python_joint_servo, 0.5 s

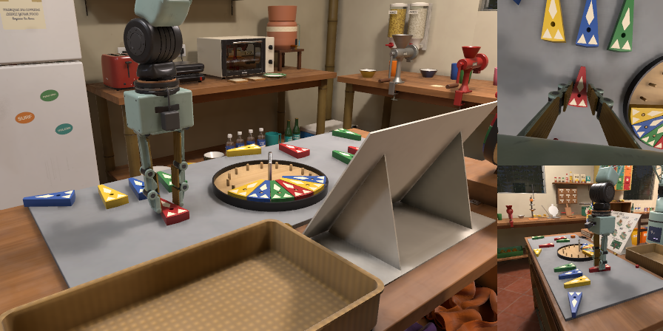R joints -18 54 99 0 27 18, 795 252 52, 0 0 -100, 0 -100 0, 40. Torso joints 249. Base. Camera 6 592 431, 76 -55 -34, -59 -81 -1
arm.servo_j([-0.319, 0.935, 1.729, -0.002, 0.478, 0.319])
arm.gripper.move(0.040)
torso.move(0.249)
base.move(0.000, 0.000, 0.000)

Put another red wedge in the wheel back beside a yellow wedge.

arm.servo_j([-0.319, 0.926, 1.731, -0.002, 0.484, 0.319])
arm.gripper.move(0.027)
